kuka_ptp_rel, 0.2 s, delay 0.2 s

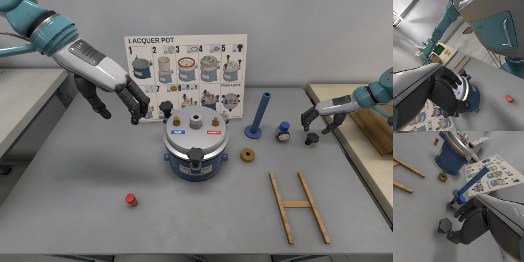R joints 86 57 -86 58 125 -68 -80, 566 -398 829, 0 0 -100, 34 94 0, 38, tips 14 18 125, 21 71 126, 4 70 125. L joints 113 53 -87 109 127 -73 -45, 427 149 1033, 0 0 -100, 18 98 0, 45, tips 15 -17 124, 21 -77 125, 4 -78 125. Torso joints 232. Base. Head 0 50. Camera 177 0 1281, 64 0 -77, 0 -100 0

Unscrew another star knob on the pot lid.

R: PTP_REL {A1 7.26, A2 3.30, A3 -3.62, A4 8.41, A5 -2.05, A6 2.57, A7 12.28}
R: GRIP(42.7)
L: PTP_REL {A1 -0.45, A2 -7.87, A3 -1.64, A4 -12.04, A5 0.45, A6 -0.93, A7 -4.68}
L: GRIP(45.5)
